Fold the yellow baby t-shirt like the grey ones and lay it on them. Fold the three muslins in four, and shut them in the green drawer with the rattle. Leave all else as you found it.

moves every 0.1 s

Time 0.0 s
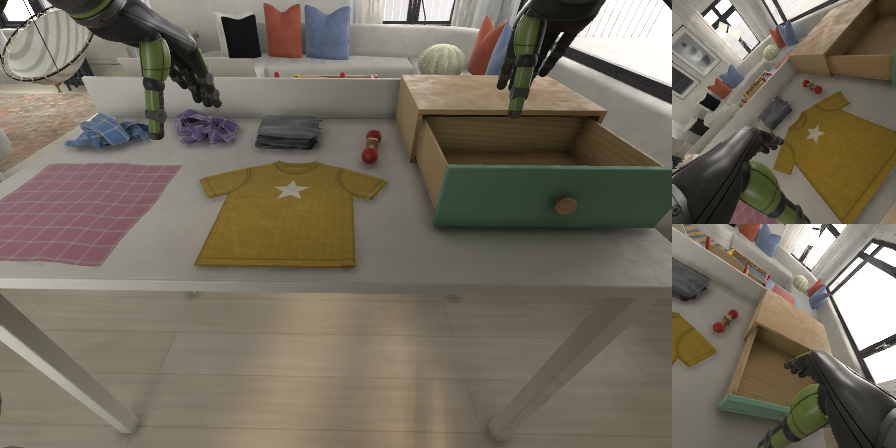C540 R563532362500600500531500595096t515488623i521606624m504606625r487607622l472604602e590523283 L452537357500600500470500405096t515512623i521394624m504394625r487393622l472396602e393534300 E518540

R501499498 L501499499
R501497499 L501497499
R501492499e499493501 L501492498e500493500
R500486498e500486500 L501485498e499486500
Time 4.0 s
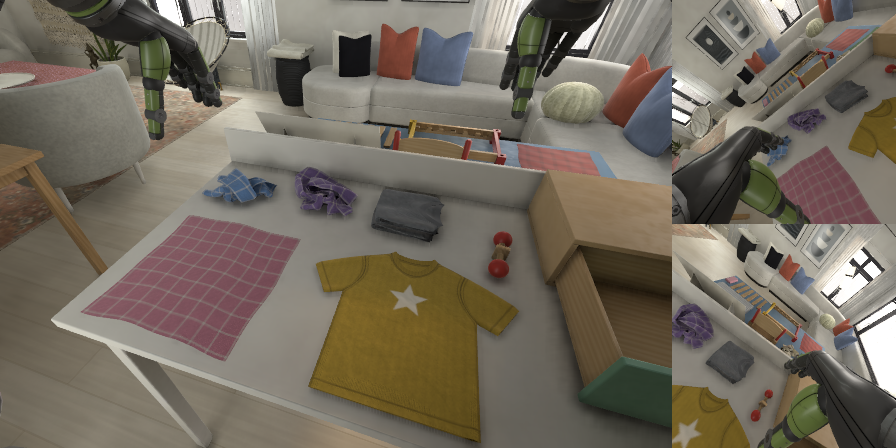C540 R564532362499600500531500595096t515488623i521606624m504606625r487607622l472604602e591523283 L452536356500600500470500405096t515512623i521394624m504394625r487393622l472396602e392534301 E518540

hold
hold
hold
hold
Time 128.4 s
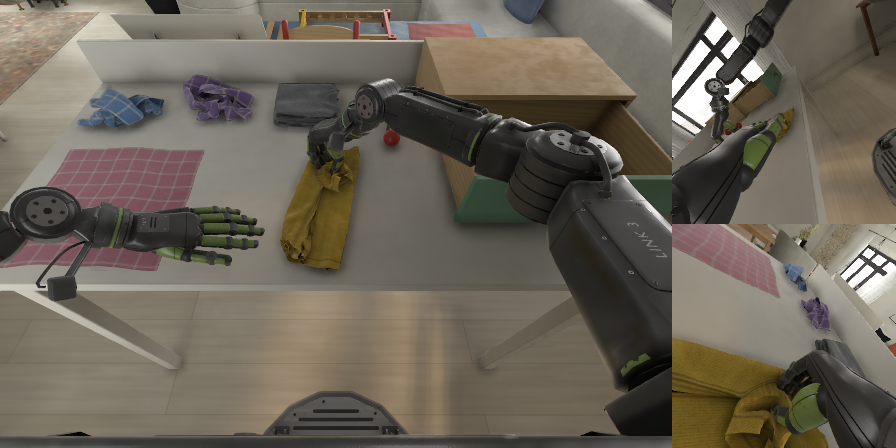C554 R498623384500600501418500557021t515529625i521565626m504565625r488561622l471564610e567563315 L447618319525597506406525475028t555396574i526359600m504347602r483355597l460377585e371561253 E500554

Rt500487499i500512499m500512500r500513500l501511499
Rt500490500i500510500m500508501
Rt500492500i501508500
Rl500502500
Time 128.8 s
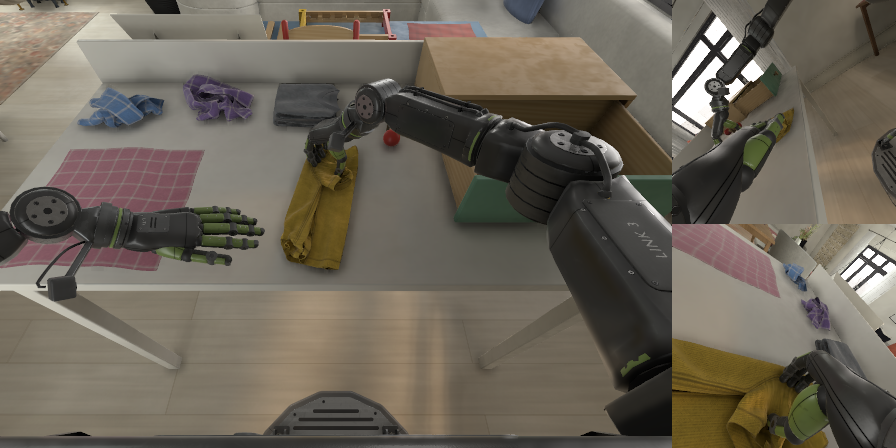C554 R498623384500600501418500557048t515516624i521578625m504579625r488577622l472578609e567563315 L447618319525597506406525475028t555396574i526359600m504347602r483355597l460377585e371561253 E500554

hold
Rt500502500i500502500r500497500l500497500
Rt500510500i500497501m500498500
Rt501517498i500492500m500496499r500497500
R501499499t501520497i500491499m500495499
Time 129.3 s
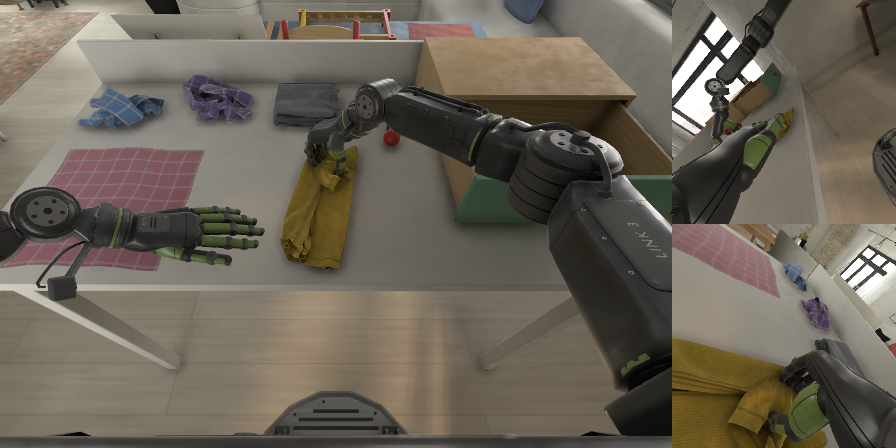C554 R498623384500600501418500557039t515523624i521576625m504577625r488574622l472576609e567563315 L447618319525597506406525475028t555396574i526359600m504347602r483355597l460377585e371561253 E500554

Rt501512498i500492499m500495500r500497500l500497500
Rt500503500i500496500m500496500r500495500l500495500
R501500498t499497501m500497500r500495500l500494500
Rt499496501m500497500r500495500l500495500
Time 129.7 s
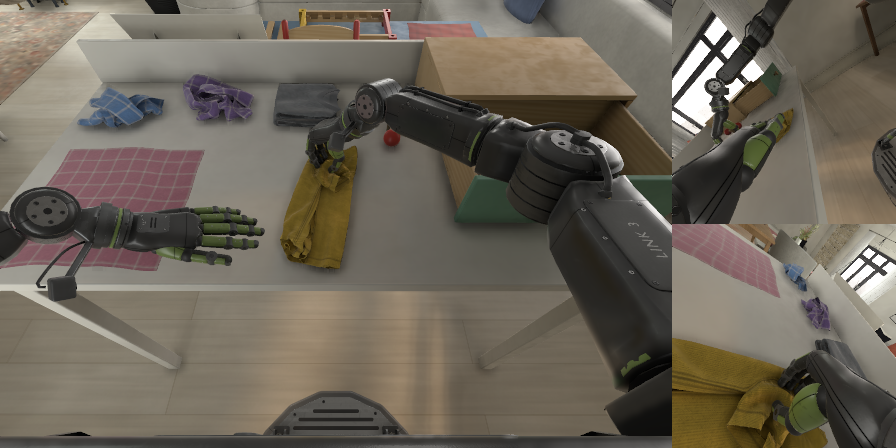C554 R498623384500600501418500557023t516533622i521569625m504572625r488569622l472571609e567563315 L447618319525597506406525475028t555396574i526359600m504347602r483355597l460377585e371561252 E500554

Rt499496501
Rt500496501i500501500l500498500
Rr500498500
hold
R501499499t500498501
Rt500497501i500501501
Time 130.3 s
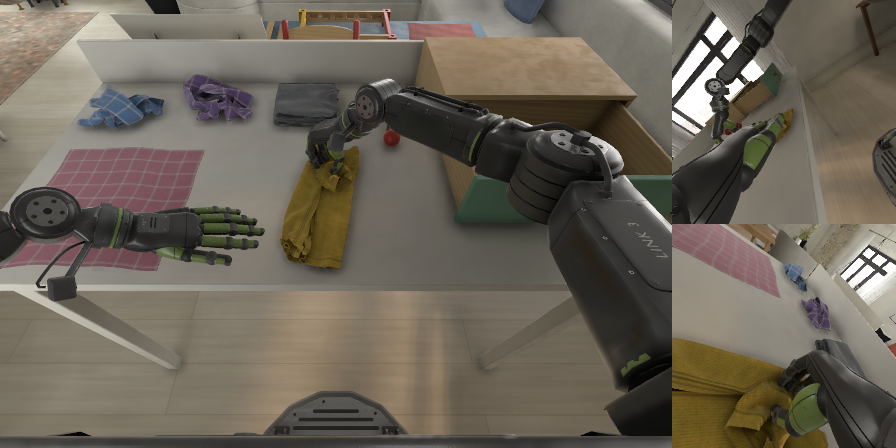C554 R498623384500600501418500557027t515528624i521569625m504570625r488565622l472568609e567563315 L447618319525597506406525475028t555396574i526359600m504347602r483355597l460377585e371561253 E500554

R502493499
R504483498l500499500
R508474497
R512468496500501500500t500497500m500500501r500502500l500502500
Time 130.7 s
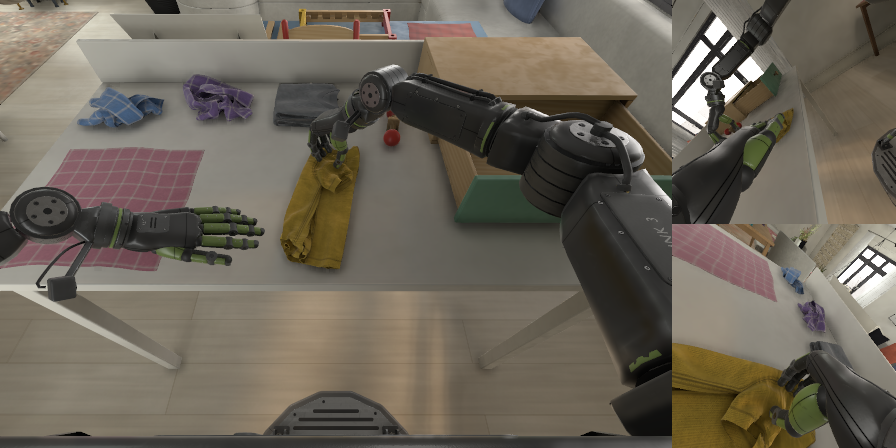C554 R500618383500600501418500557029t515526624i521570626m504570625r488565622l472567609e570560315 L447618319525597506406525475028t555396574i526359600m504347602r483355597l460377585e371561252 E500554

R519470491500502500500t500491500i500507500m500507501r500511500l500512500
R525475485500504500500r500511500
R531480479499505500500r500509500e538484490
R535481473499505501500e544482485
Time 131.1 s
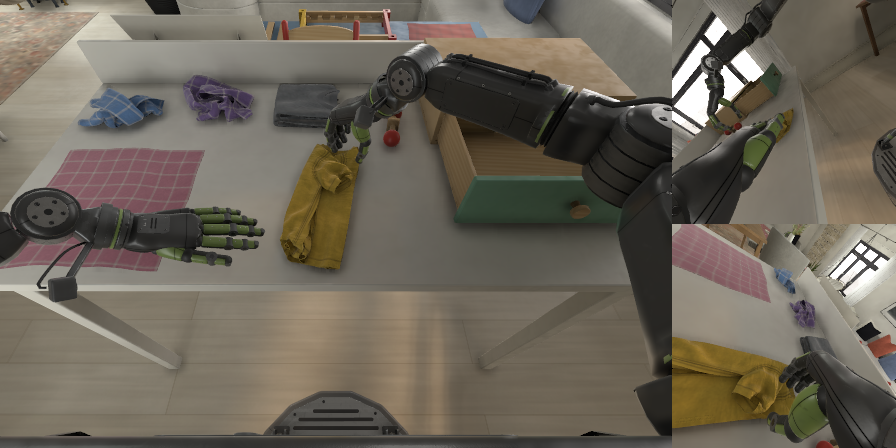C554 R509607378501600500421500562044t515518624i521576626m504577626r488576622l472579609e584553312 L447618319525597506406525475028t555396574i526359600m504347602r483355597l460377585e371561252 E500554

R535484468500505501500e545485481
R533488464499505500500
R527488463499505500500
R521493462499506500500
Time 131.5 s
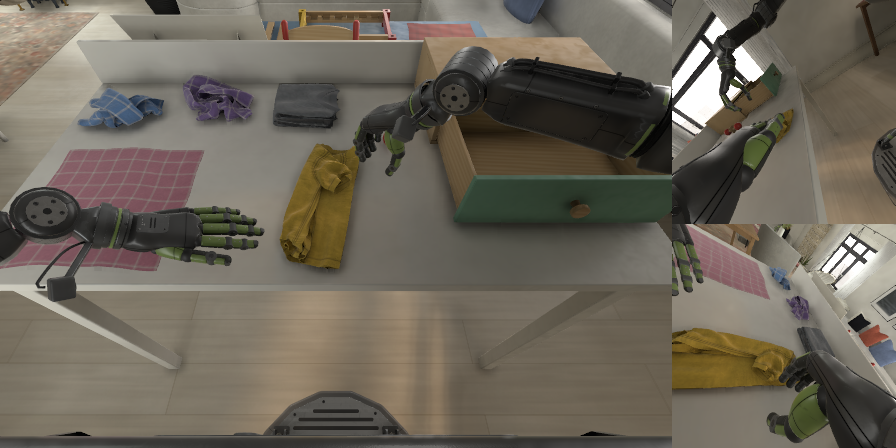C554 R524601361500600500427499569045t515517624i521577626m504577626r488577622l472579609e602547303 L447618319525597506406525475028t555396574i526359600m504347602r483355597l460377585e371561253 E500554

R512496463499506500500
R505499464499506500500
R501501463500506500500
R501503460500507500500e510497490
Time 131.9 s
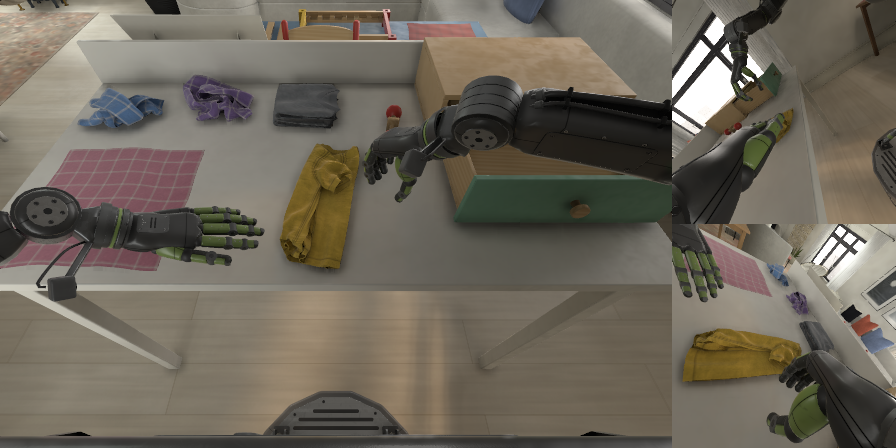C554 R526601345500600500434499575045t515517624i521577626m504577626r488577622l472579609e611547296 L447618319525597506406525475028t555396574i526359600m504347602r483355597l460377585e371561253 E500554

R501505458499507500500e509499491
R500507457499506500500
R500508462500505500500
R501507471500505500500
